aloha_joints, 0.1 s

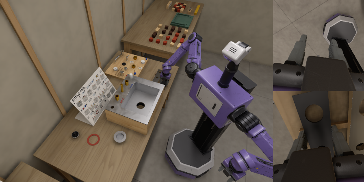R joints 59 136 61 126 67 43 118, 83 -529 24, 0 0 -100, 64 -77 -1, 55. L joints 155 101 51 128 -14 -158 101, 340 399 327, 0 0 -100, 0 -100 0, 51. Torso joints 765. Base. Camera 884 439 1323, -30 -58 -76, -89 45 0
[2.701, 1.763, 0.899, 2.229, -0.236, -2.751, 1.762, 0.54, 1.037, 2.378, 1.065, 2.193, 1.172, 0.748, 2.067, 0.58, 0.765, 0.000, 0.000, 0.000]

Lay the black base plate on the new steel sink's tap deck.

[2.700, 1.764, 0.900, 2.229, -0.236, -2.753, 1.763, 0.54, 1.013, 2.427, 1.123, 2.221, 1.218, 0.785, 2.011, 0.48, 0.765, 0.000, 0.000, 0.000]
